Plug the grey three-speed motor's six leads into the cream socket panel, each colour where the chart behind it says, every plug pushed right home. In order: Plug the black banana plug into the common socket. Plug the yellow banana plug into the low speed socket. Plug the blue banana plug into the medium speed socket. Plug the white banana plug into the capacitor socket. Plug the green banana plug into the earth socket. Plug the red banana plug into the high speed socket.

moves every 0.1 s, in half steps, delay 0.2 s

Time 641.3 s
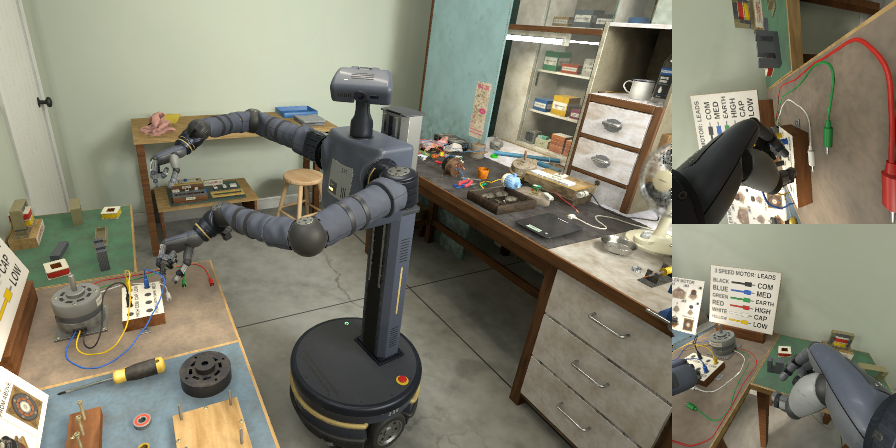C525 R371625573508582443409482462008t515530624i515563625m506543574r490540566l478539559e422599684 L395665502486566426598500482008t515470625i515438625m506456574r490460566l479461560e489620484

L500532500488500503500
L500526500
L500520500
L500516500
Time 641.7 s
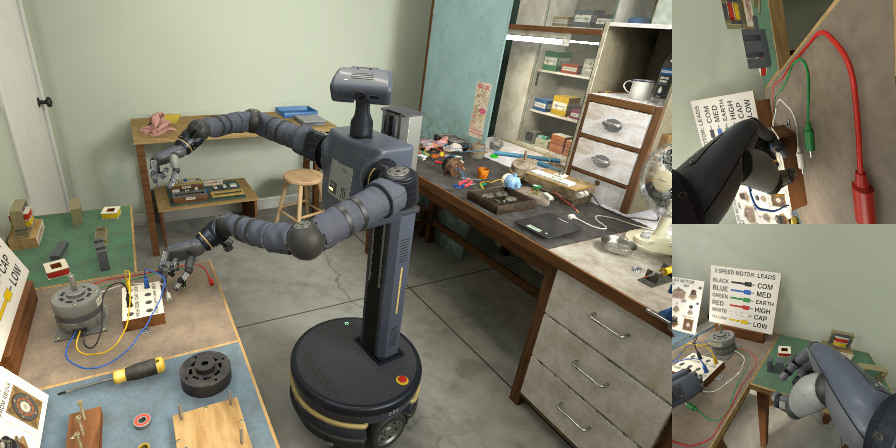C525 R371625573508582443409482462008t515530624i515563625m506543574r490540566l478539559e422599684 L395671502485559421598500482008t515470625i515438625m506456574r490460566l479461560e488624486

L502512501
L505506502
L510504502i500499500
L514504504
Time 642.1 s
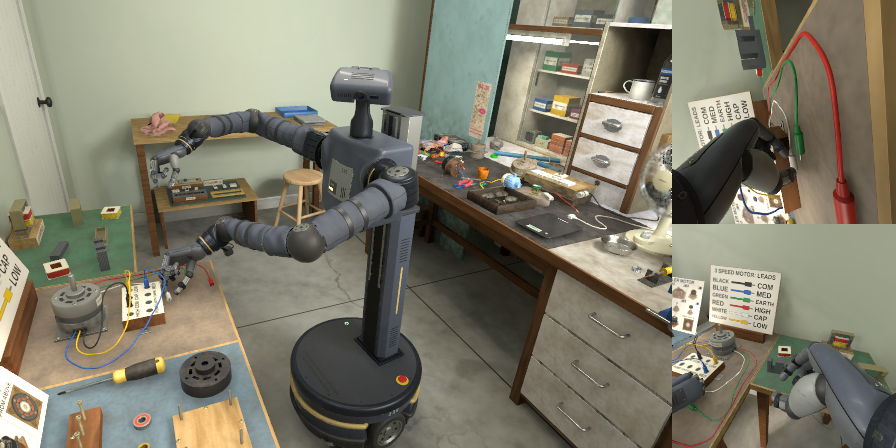C525 R371625573508582443409482462008t515530624i515563625m506543574r490540566l478539559e422599684 L396674502485559421598500482008t515470625i515437625m506456574r490460566l479461560e488626487

L514500504
L511492505i500501500
L507486503500498500500e500486496
L502478501502490501500
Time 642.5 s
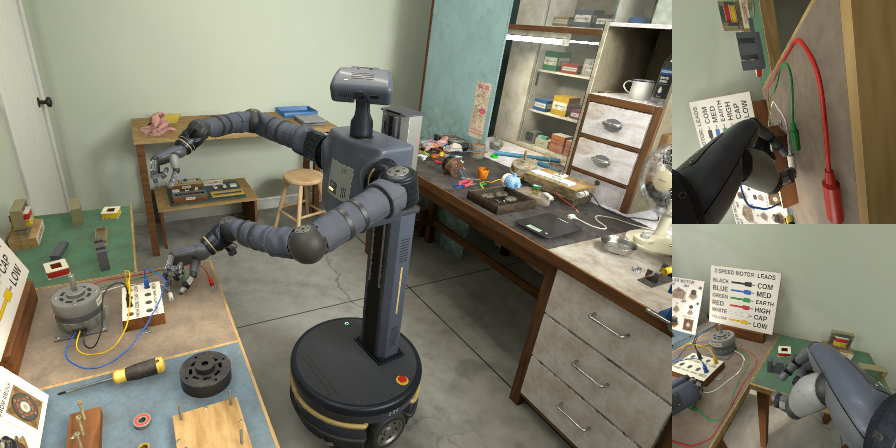C525 R371625573508582443409482462008t515530624i515563625m506543574r490540566l478539559e422599684 L398674503485559421598500482009t515470625i515436625m506456574r490460566l479461560e489626486

L496476498506480501500
L495476498509472500500
L495478496511468500500
L497480497511468500500
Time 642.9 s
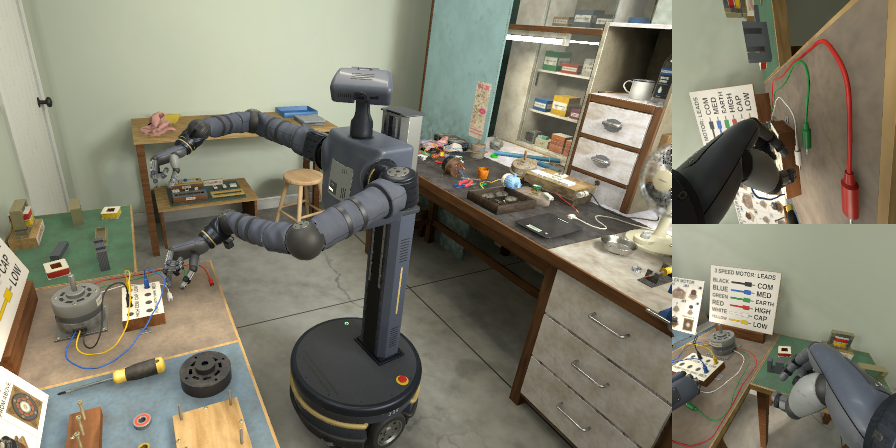C525 R371625573508582443409482462008t515530624i515563625m506543574r490540566l478539559e422599684 L399670503493561421600501492008t515470625i515437626m506456574r490460566l479461560e487624487

L499484497508474501500
L498490499504486502500
hold
L501500498500498500500
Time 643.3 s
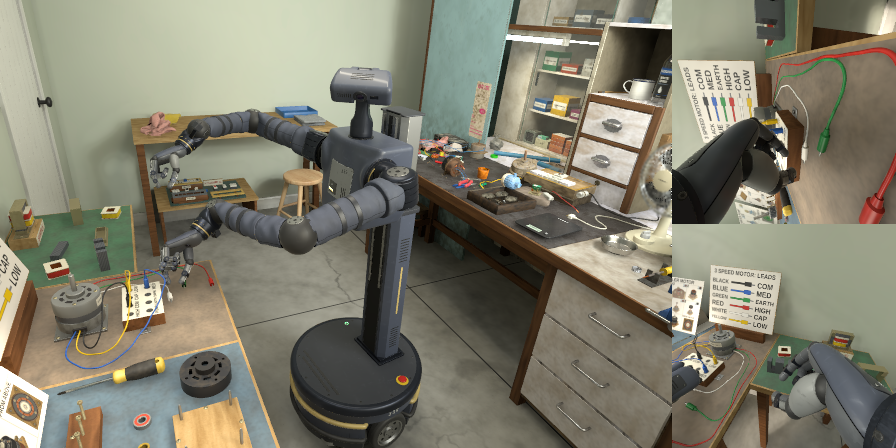C525 R371625573508582443409482462008t515530624i515563625m506543574r490540566l478539559e422599684 L399666503509567426599502513008t515470625i515437626m506456574r490460566l479461560e482624493

hold
L500500500500502500500
L497500501500506500500
L498498499498510499500
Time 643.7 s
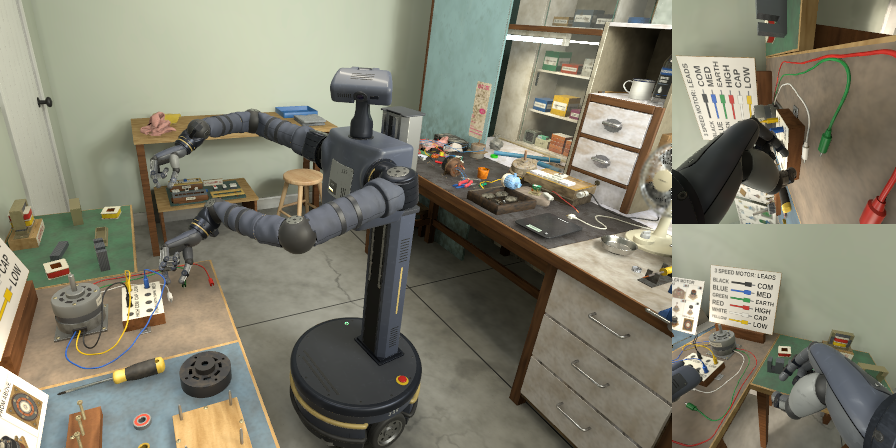C525 R371625573508582443409482462008t515530624i515563625m506543574r490540566l478539559e422599684 L399666503510567427599501515008t515470625i515437626m506456574r490460566l479461560e482624494

L497498497498520499500
L495498496501528498500
L495498496501530498500e523490469
L495496496500530500500
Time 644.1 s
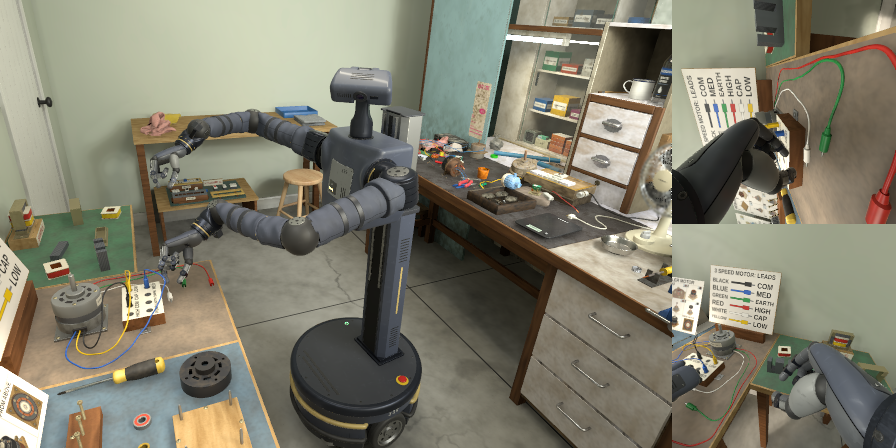C525 R371625573508582443409482462008t515530624i515563625m506543574r490540566l478539559e422599684 L397666502501566425600501503008t515470625i515437626m506456574r490460566l479461560e484623491

L495498496500524500500
L497498497500514500500
L498498499500506500500
hold
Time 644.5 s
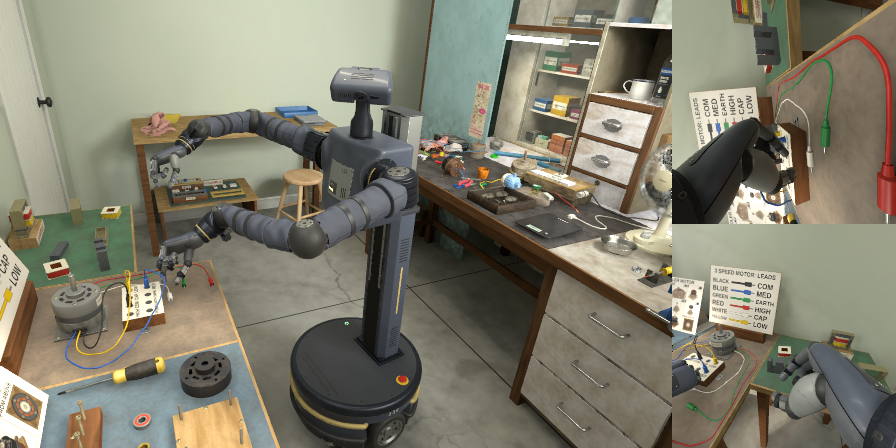C525 R371625573508582443409482462008t515530624i515563625m506543574r490540566l478539559e422599684 L396666502488567426599500483008t515470625i515437626m506456574r490460566l479461560e489622485

hold
L500500500
L500502500
L500514500496500500500
L500524500490500502500
L501532503488500503500
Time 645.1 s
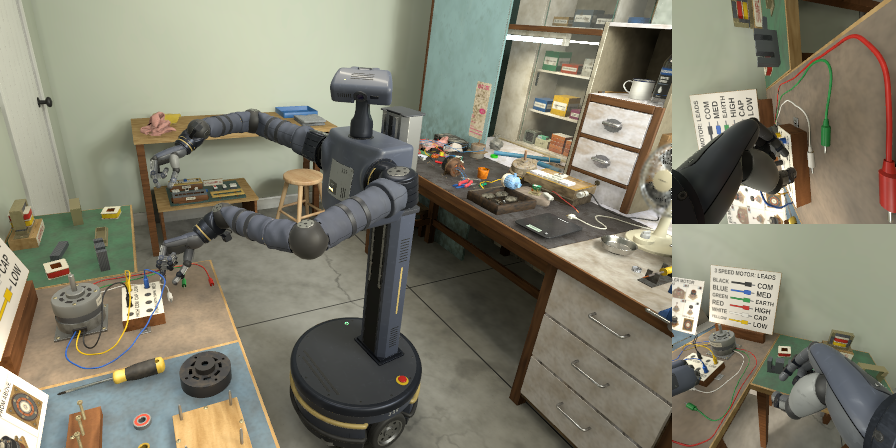C525 R371625573508582443409482462008t515530624i515563625m506543574r490540566l478539559e422599684 L396666502486567427598500482008t515470625i515437626m506456574r490460566l479461560e489622484

L502534501488500503500
L500526500491500500500
L500520500e495502506
L502516501
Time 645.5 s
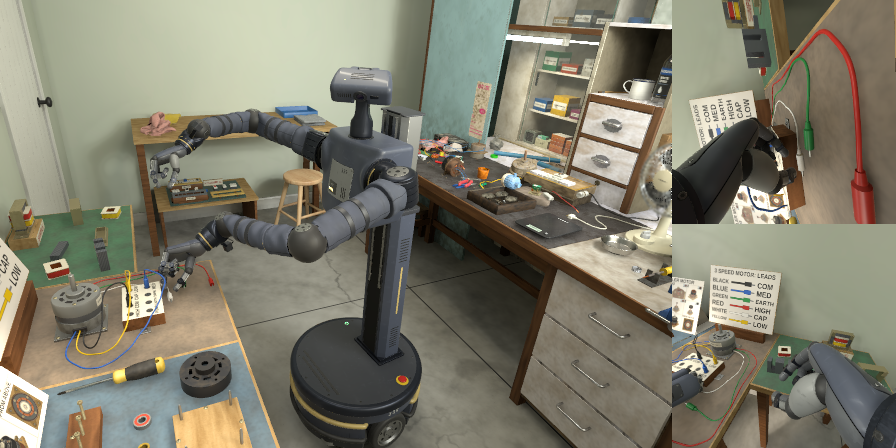C525 R371625573508582443409482462008t515530624i515563625m506543574r490540566l478539559e422599684 L396672502485560421598500482008t515470625i515437626m506456574r490460566l479461560e488626486

L502514501
L504510502
L508504501
L512500503
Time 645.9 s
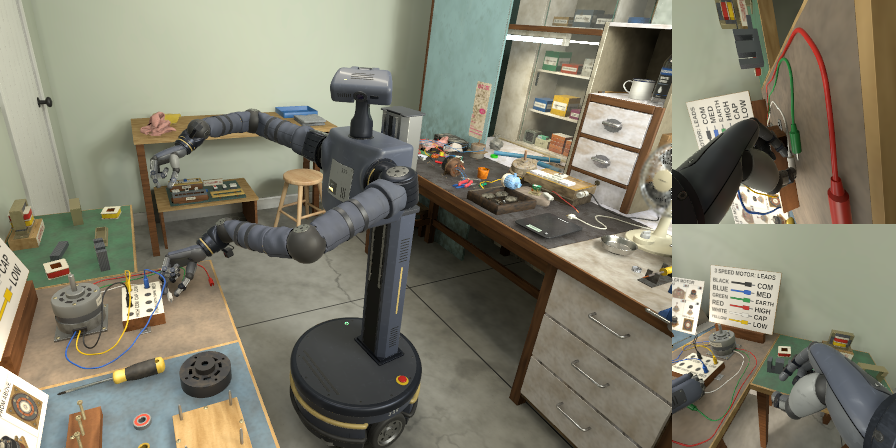C525 R371625573508582443409482462008t515530624i515563625m506543574r490540566l478539559e422599684 L396675502485559420598500482009t515470625i515436626m506456574r490460566l479461560e488627487

L513498506
L511494505
L507488503
L504480502502494501500
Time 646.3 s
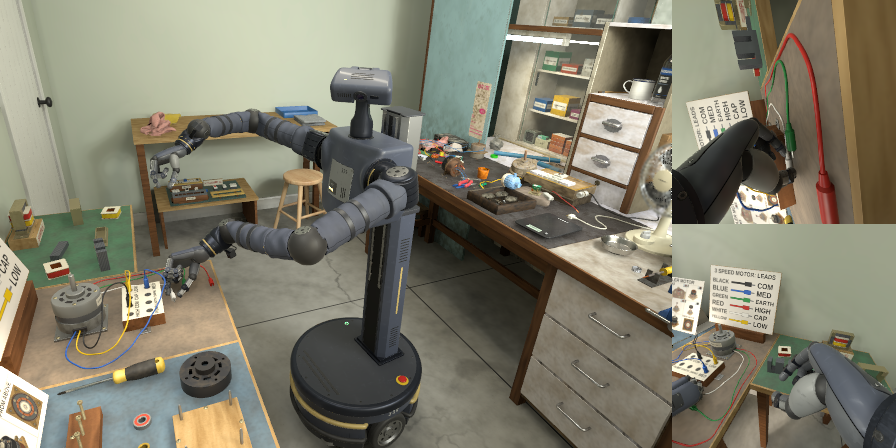C525 R371625573508582443409482462008t515530624i515563625m506543574r490540566l478539559e422599684 L398676503485559420598500482009t515470625i515436626m506456574r490460566l479461560e489627486

L500474500506486501500
L496472498509476500500
L495472498511470500500
L495474498511470500500
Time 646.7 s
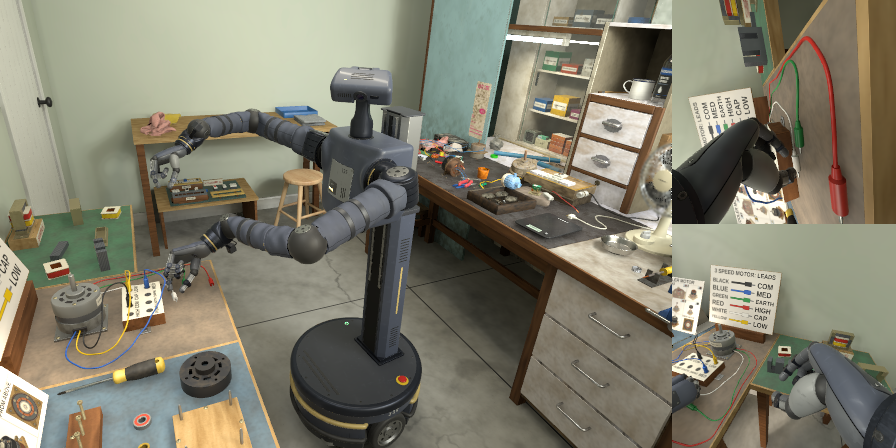C525 R371625573508582443409482462008t515530624i515563625m506543574r490540566l478539559e422599684 L399672503489560421599500487009t515470625i515436626m506456574r490460566l479461560e488626486

L497478497508476501500
L499488497504486502500
L501496498502494501500
hold
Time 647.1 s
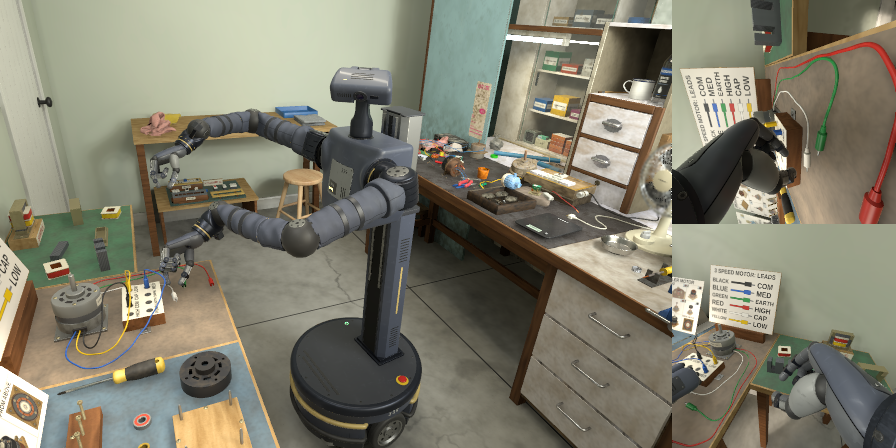C525 R371625573508582443409482462008t515530624i515563625m506543574r490540566l478539559e422599684 L398667502505566425600501508009t515470625i515436626m506456574r490460566l479461560e484625491

hold
L500508500496502500500
L498516499492504499500
L498524499487506499500e495502506
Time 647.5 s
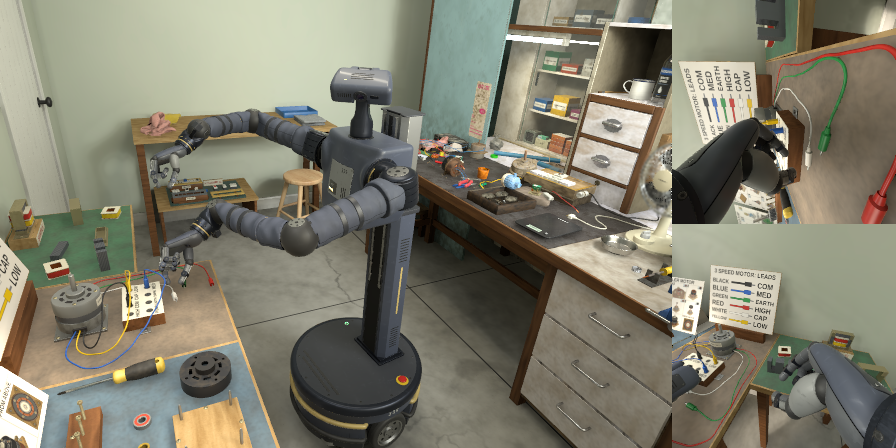C525 R371625573508582443409482462008t515530624i515563625m506543574r490540566l478539559e422599684 L399666502507567426599501511009t515470625i515436626m506456574r490460566l479461560e483625492

L500530500486506498500
L501530498489504500500
L501528498
L500522500
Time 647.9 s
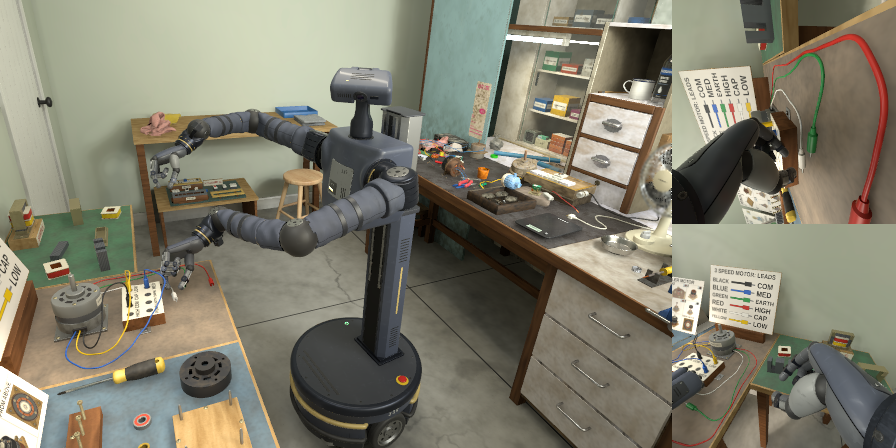C525 R371625573508582443409482462008t515530624i515563625m506543574r490540566l478539559e422599684 L398671502505560420600501507009t515470625i515436626m506456574r490460566l479461560e483626493

L500514500
L500510500
L500508500
hold
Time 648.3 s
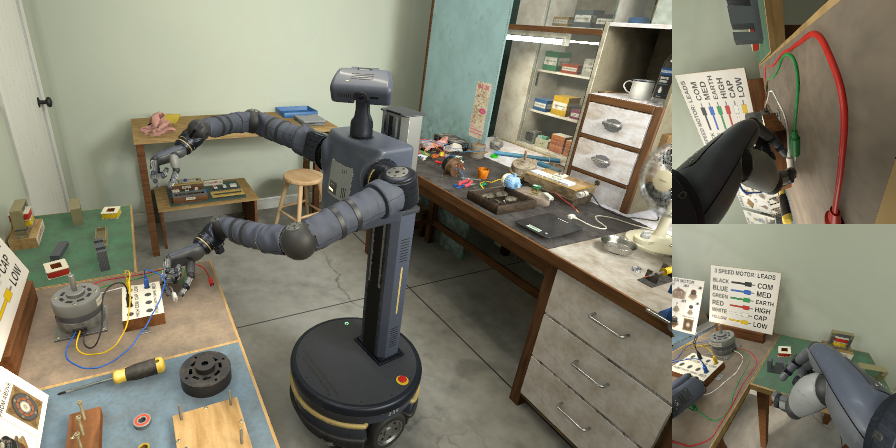C525 R371625573508582443409482462008t515530624i515563625m506543574r490540566l478539559e422599684 L398676502504559419600501506009t515470625i515436626m506456574r490460566l479461560e483629494

hold
Lt502500500
hold
Lt502495500i501505500
Lt501494500i501506500
Li501506500
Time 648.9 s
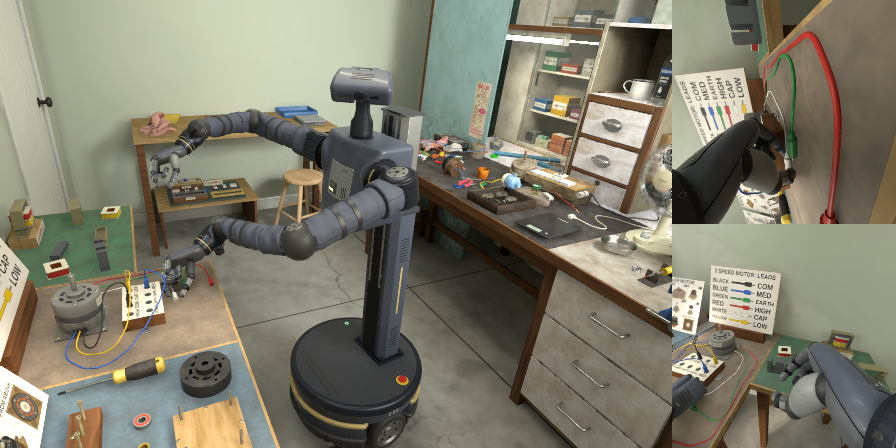C525 R371625573508582443409482462008t515530624i515563625m506543574r490540566l478539559e422599684 L398677502504559419600502506009t514470625i515437626m506456574r490460566l479461560e483629495

Lt501494499i501508499
Lt501498499i501505499
Lt501494498i501509497m500500499r500500499l500500499
Lt501491497i502512496m500500497r500500497l500500497
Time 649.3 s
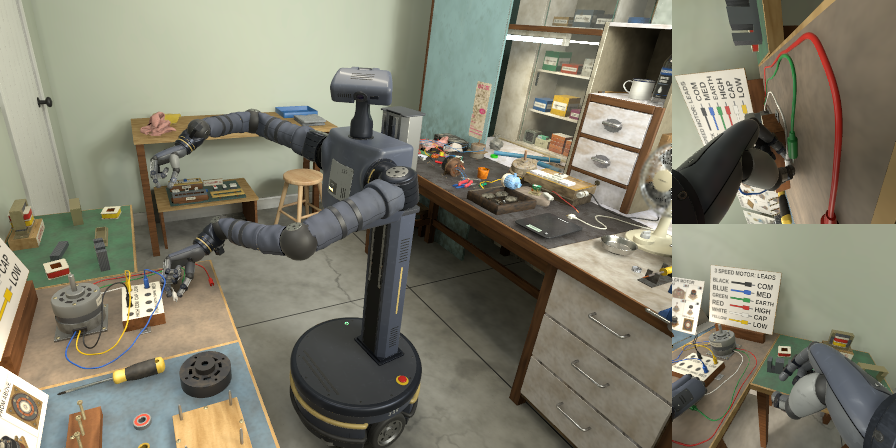C525 R371625573508582443409482462008t515530624i515563625m506543574r490540566l478539559e422599684 L398676502504559419600502506002t514465625i515439627m506456574r490460566l479461560e483629495

Ll501500497
Li502510497m500500497r500500497
Lm500500497r500500497l501499497
Lm500500497
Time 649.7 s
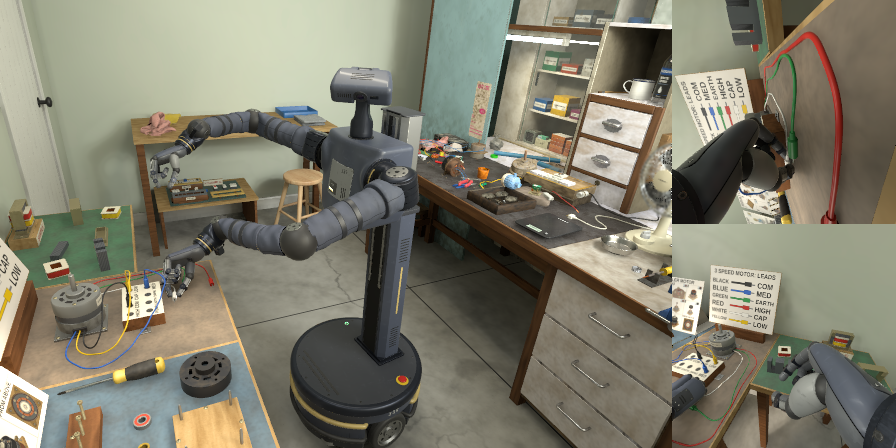C525 R371625573508582443409482462008t515530624i515563625m506543574r490540566l478539559e422599684 L398676502504559419600502506001t514464624i516441626m506456572r490460564l479461557e483629495

Lm500500497r500500497
Lm500500497r500500497l500500498
hold
Lm500500497r500499497l500500498
hold
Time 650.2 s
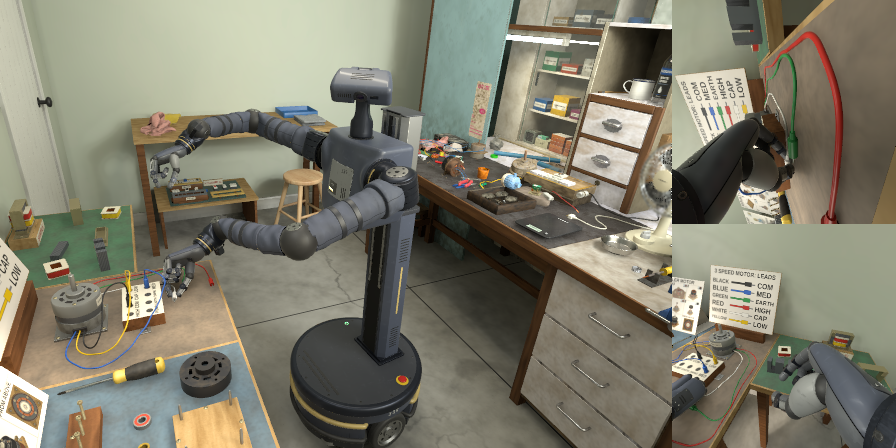C525 R371625573508582443409482462008t515530624i515563625m506543574r490540566l478539559e422599684 L398676502504559419600502506001t514464624i516441626m506456568r490460560l479460554e483629495

hold
L503496499502498501500t502487496i502516494m500500498r499498499l500499499
L503486499505496502500t503480493i504522491
L499468497511494509500t502482494i503518493
L499458497516490514500t502488496i501511496m500499499r500499499l500499499
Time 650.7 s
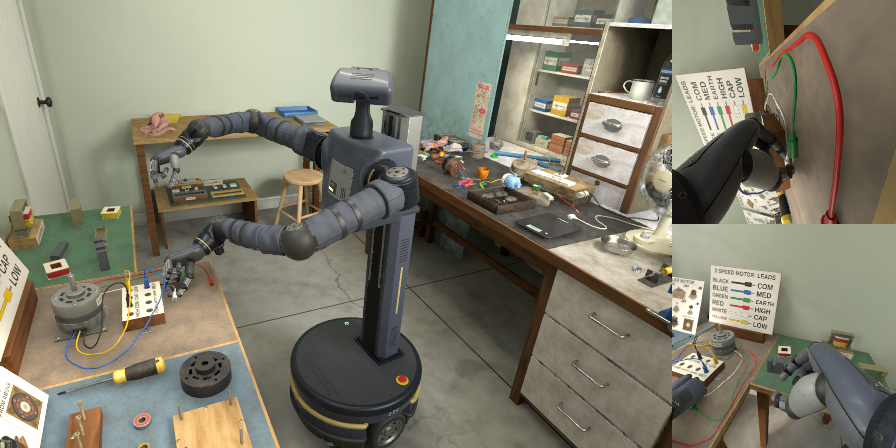C525 R371625573508582443409482462008t515530624i515563625m506543574r490540566l478539559e422599684 L398676502504559419600502506000t514464624i516442626m507456565r490459557l479460552e483629494

L498458495519488515500t503491497i498509497
L495464491522486519500t505490497i501508497
L495468487524484520500e508492486
L498472486526484520500e512494483
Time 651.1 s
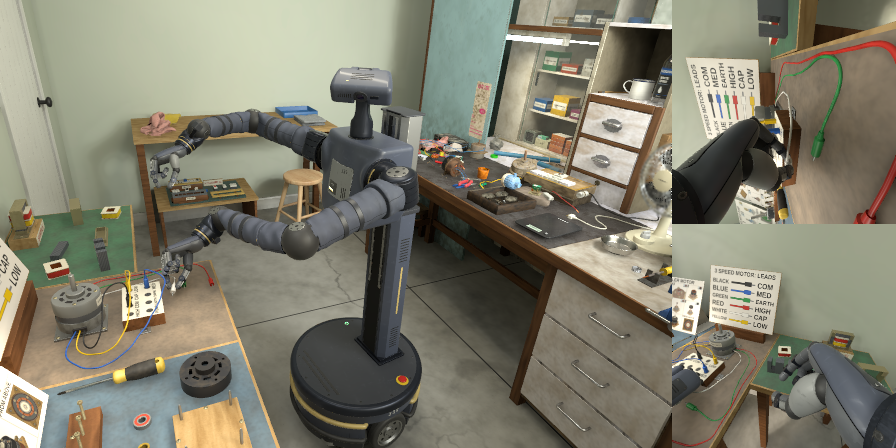C525 R371625573508582443409482462008t515530624i515563625m506543574r490540566l478539559e422599684 L398669501503568427599510514001t513465624i516443625m507455563r490457556l478458551e484627492

L497472488525484522500
L496476485525482522500
L493478486526482520500
L491480485526484520500
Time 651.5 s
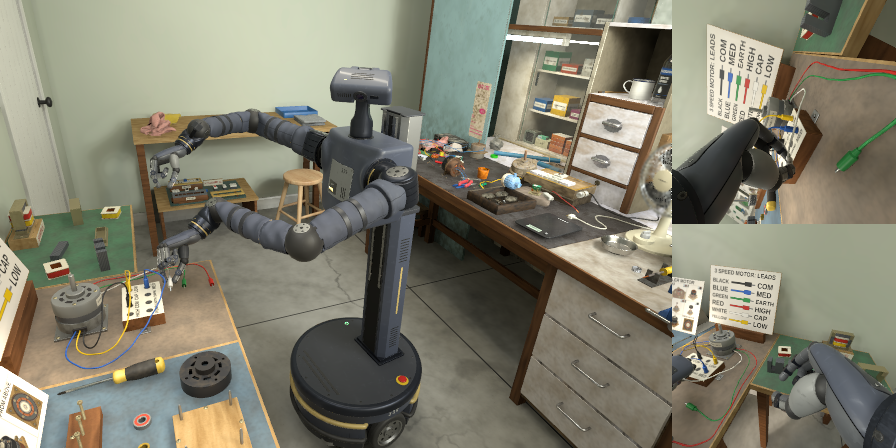C525 R371625573508582443409482462008t515530624i515563625m506543574r490540566l478539559e422599684 L397663499499581442593522529001t515465624i516442625m507455563r490457556l478458551e487626488

L488484484525484522500
L483488484525484522500
L481488483526484520500
L481490483526484520500t500490497i501510497e503504497
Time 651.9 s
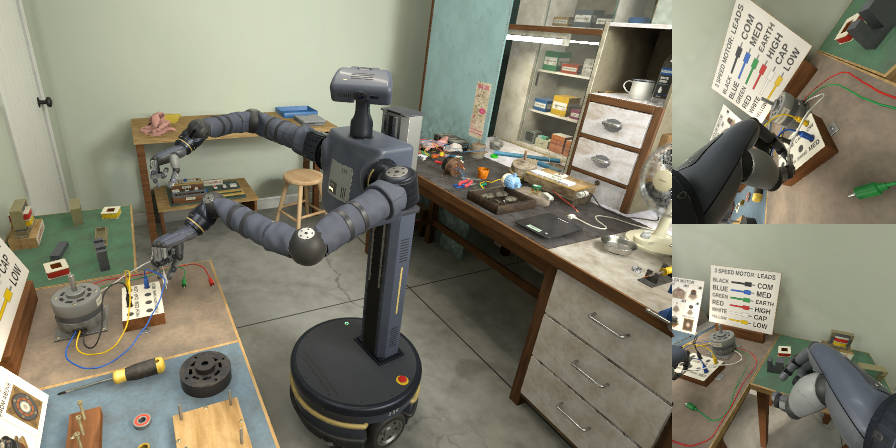C525 R371625573508582443409482462008t515530624i515563625m506543574r490540566l478539559e422599684 L394659496492591458584529546001t515465624i516442625m507455563r490457556l478458551e489628487

L483490484525484522500
L483488484525484522500
L484490482527482523500
L481490483527482523500
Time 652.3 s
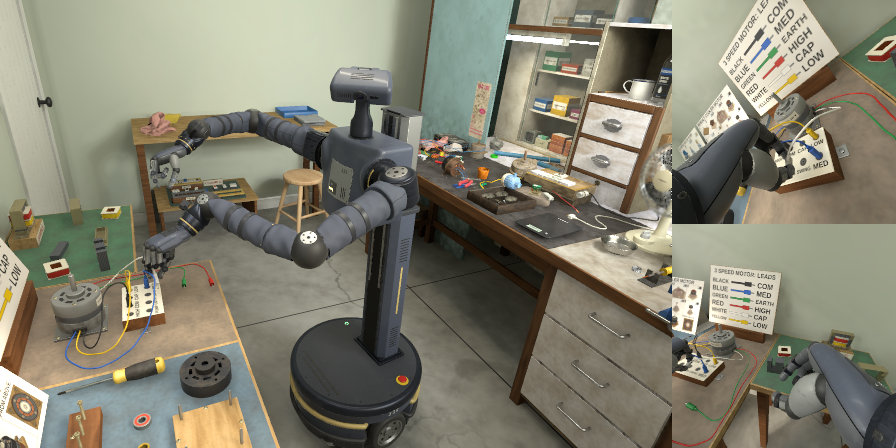C525 R371625573508582443409482462008t515530624i515563625m506543574r490540566l478539559e422599684 L389656494481595475573531562001t514465624i516442625m507455563r490457556l478458551e490630486

L483492484526484520500
L483492484526484520500
L483492484525484522500
L484496486525484522500e504512502
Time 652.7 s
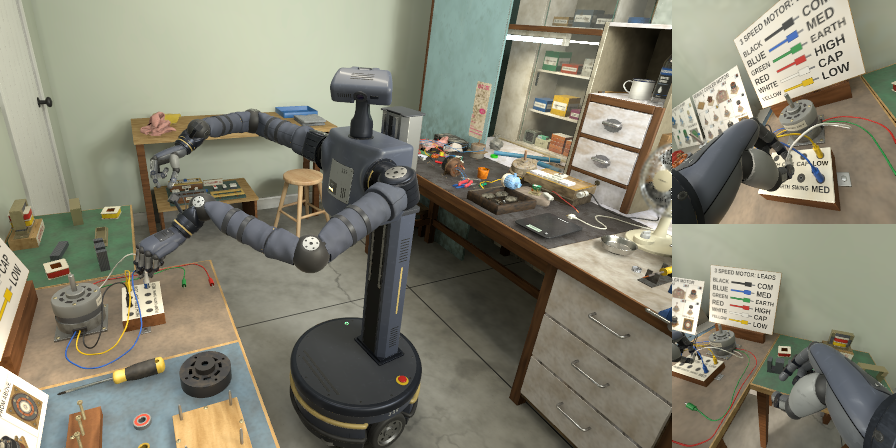C525 R371625573508582443409482462008t515530624i515563625m506543574r490540566l478539559e422599684 L385654490467594492559527576001t514465624i516443625m507455563r490457556l478458551e491633487

L488504488524484520500e506512501
L493514490522486519500
L496522494519488517500
L497526497516490514500
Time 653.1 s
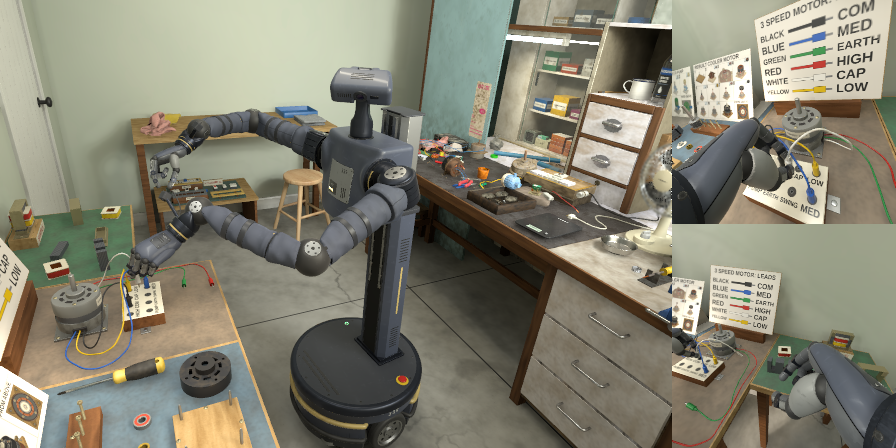C525 R371625573508582443409482462008t515530624i515563625m506543574r490540566l478539559e422599684 L381654488453588505544519587001t514465624i516443625m507455563r490457556l478458551e491636487

L494518495511492509500
L489510495506496505500
L487504494
L487502494
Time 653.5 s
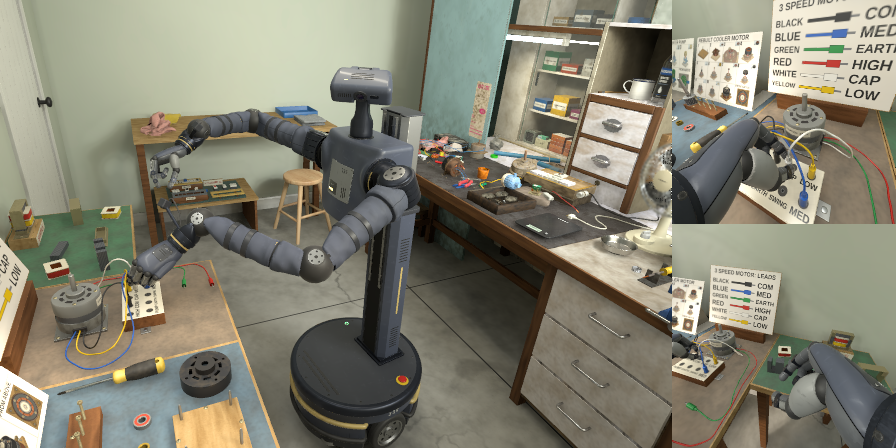C525 R371625573508582443409482462008t515530624i515563625m506543574r490540566l478539559e422599684 L380658487443582511536512593001t514465624i516443625m507455563r490457556l478458551e493641488

L491498496
L495498498
L496498498
hold
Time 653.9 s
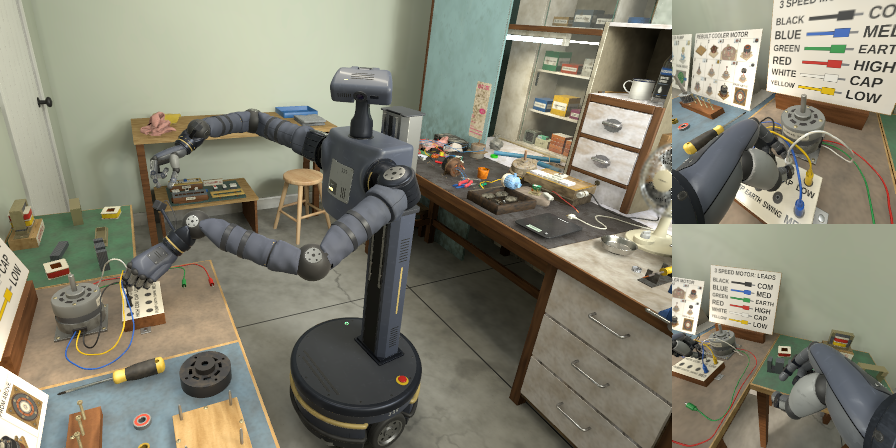C525 R371625573508582443409482462008t515530624i515563625m506543574r490540566l478539559e422599684 L377659486442581512535512593001t513465624i516443625m507455563r490457556l478458551e492640490

hold
hold
L500502500498500499500
L498506499497500497500
L497508497
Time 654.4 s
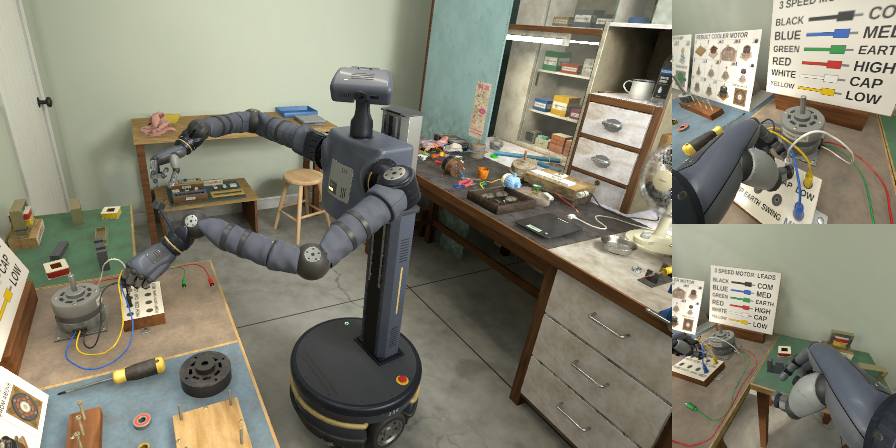C525 R371625573508582443409482462008t515530624i515563625m506543574r490540566l478539559e422599684 L376659485442581512535512593001t513465624i516443625m507455563r490457556l478458551e491640490

L498510499497500497500
L500512500
L500512500
L501512498
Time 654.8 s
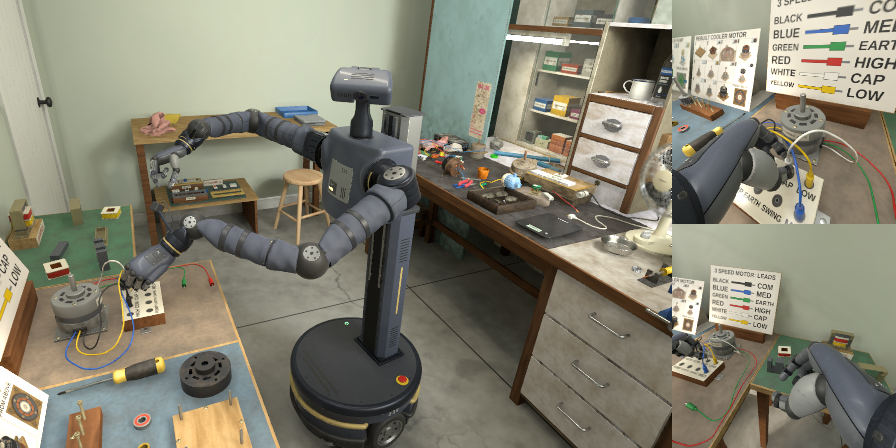C525 R371625573508582443409482462008t515530624i515563625m506543574r490540566l478539559e422599684 L376660485444582510535513593001t513465624i516443625m507455563r490457556l478458551e490640491

L501510498t503489496i502511496
Lt502486496i502513496
Lt503484495i503515494
Lt503482494i503517493
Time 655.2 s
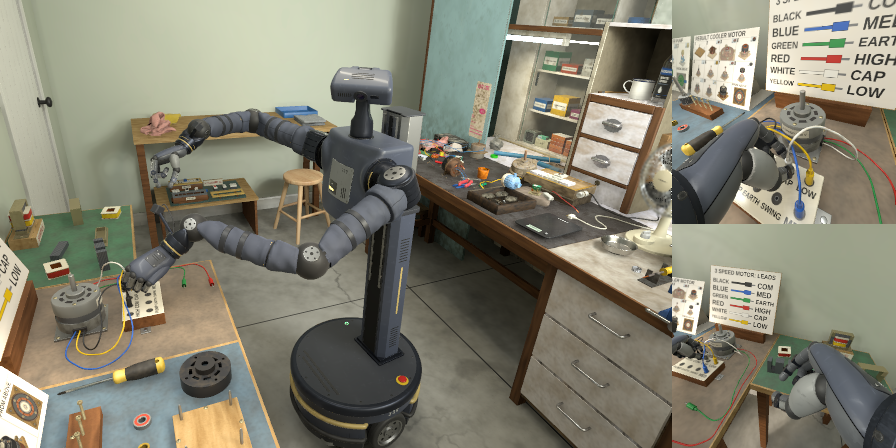C525 R372625573507582443409482462008t515530624i515563625m506543574r490540566l478539559e422599684 L376662485444582510536513593001t514465624i516443625m507455563r490457556l478458551e490641491

Lt503480493i503519492
Lt503478492i503521491
L499508497500498500500t504470487i505528486
L501512498495498502500t505467484i506531483
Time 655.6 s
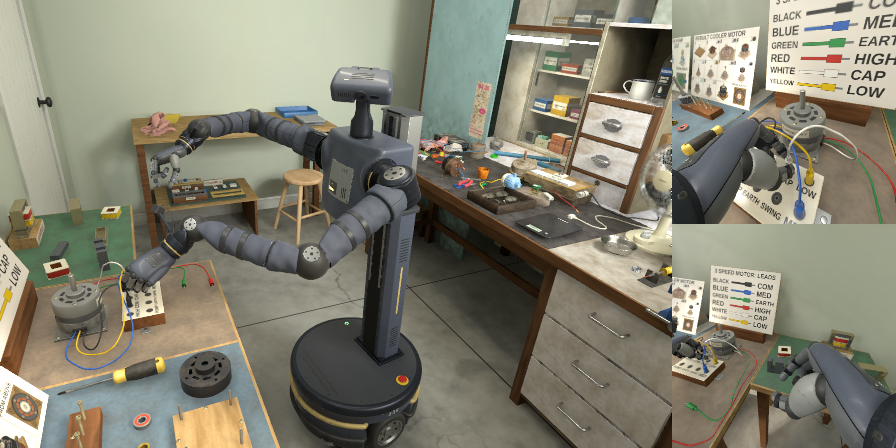C525 R371625573508582443409482462008t515530624i515563625m506543574r490540566l478539559e422599684 L376662485444582510536513593000t514464624i517443625m507455563r490457556l478458551e491641491

L501514498493500501500
L501516498493500501500
L500516496i506532483
L500512496496500500500
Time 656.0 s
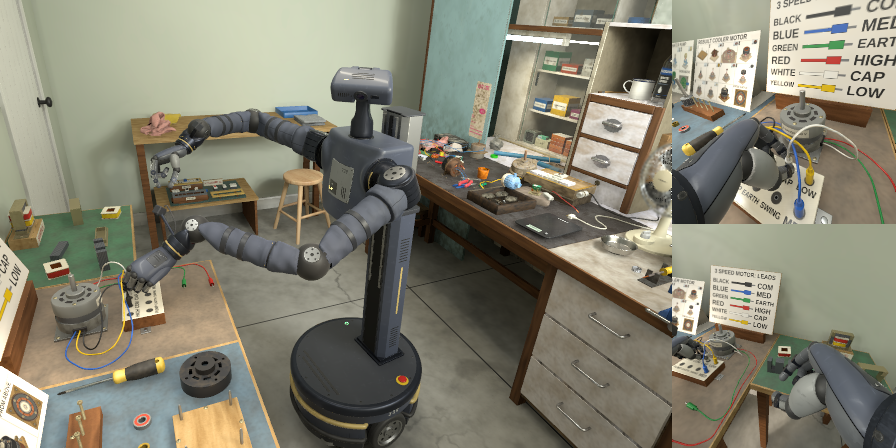C525 R372625573507582443409482462008t515530624i515563625m506543574r490540566l478539559e422599684 L376662485443582507535517592000t514463624i517443625m507455563r490457556l478458551e491641491

L500514496493500501500t505467484
L499518497490498502500
L499522497489498504500
L501526498489500504500
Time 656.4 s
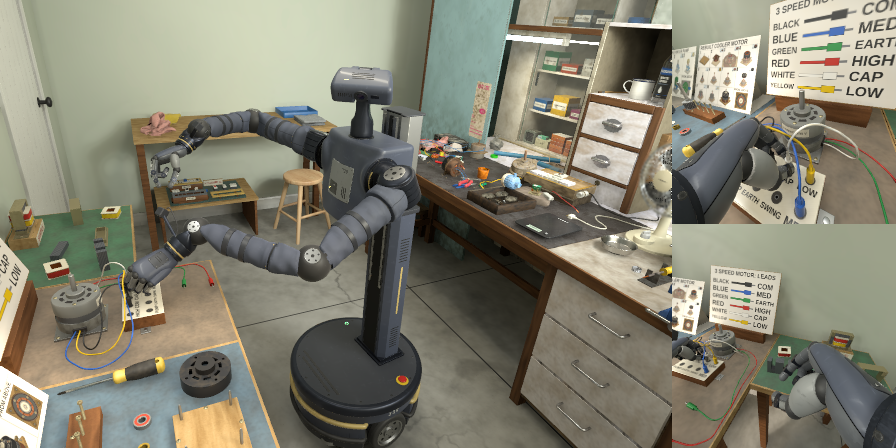C525 R372625573507582443409482462008t515530624i515563625m506543574r490540566l478539559e422599684 L376663485442581504535521591000t515463624i516443626m507455563r490457556l478458551e491642491

L501530498488500501500
L499532497488500501500
L499534497e502506501
L497526497
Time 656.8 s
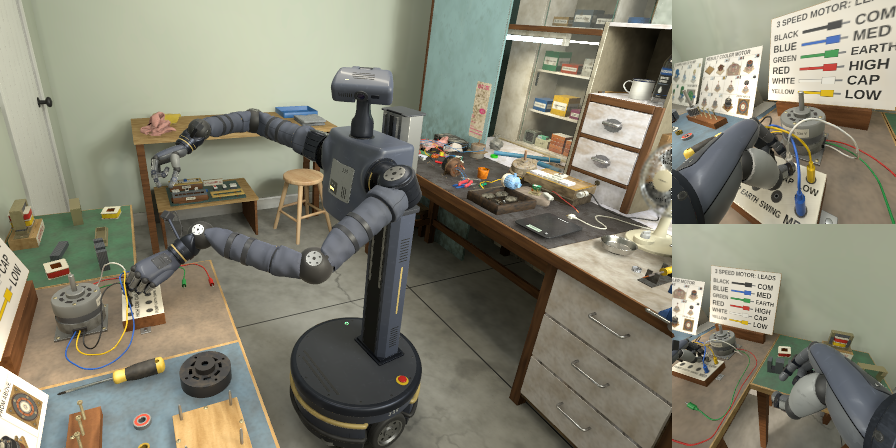C525 R372625573507582443409482462008t515530624i515563625m506543574r490540566l478539559e422599684 L376664485438579497534530589000t518462624i516442626m507455563r490457556l478458551e493645491

L497524497499498497500
hold
hold
L499514497501500498500t500482493i504520492
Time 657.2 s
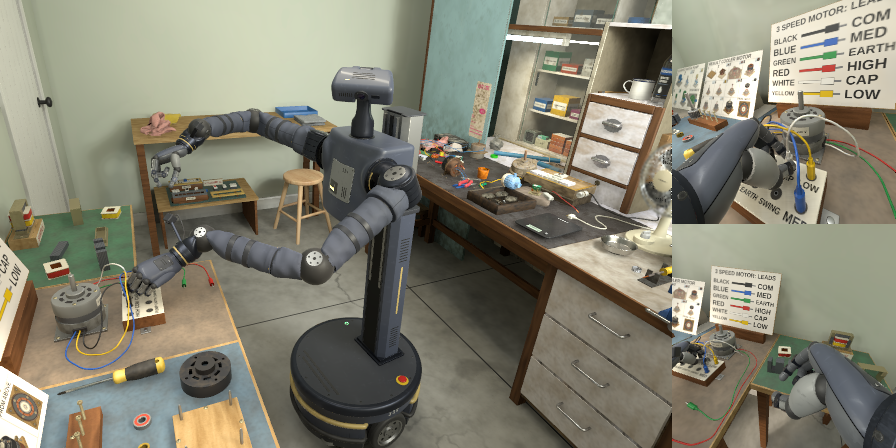C525 R372625573507582443409482462008t515530624i515563625m506543574r490540566l478539559e422599684 L377665485437578494533534588000t519461623i516441626m507455563r490457556l478458551e493645491

L501504498500500500500t500498500i500502500
L500504500t500501500i499499500
Lt499502500i498498500
Lt499504499i499498499
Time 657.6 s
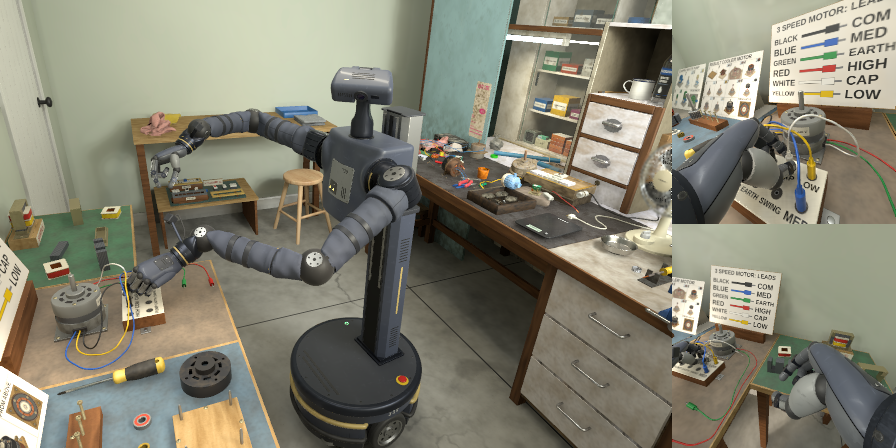C525 R372625573508582443409482462008t515530624i515563625m506543574r490540566l478539559e422599684 L377665485437578494533534588000t519462624i518440627m507455563r490457556l478458551e493645491

L501500498t499506500i500497499m500500502r500501502l500501501
L504496500499500497500t498506501m500502504r500502504l500502504
L513490501497502497500t498504501m500502507r500503505l501502506
L523482503494504495500t498502501i499500500m500501504r500501506l500500504
